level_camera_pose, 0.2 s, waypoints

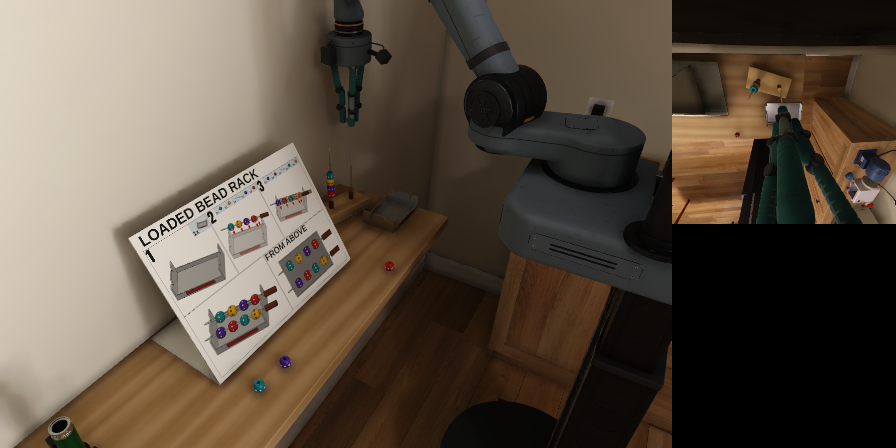R 24 466 1120, 0 100 0, -18 0 98, 19. Base. Camera 724, -1 57 82, 100 2 0
R506617530500600500482500598019 B500500500

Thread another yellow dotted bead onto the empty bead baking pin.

R506619530500600500482500598014
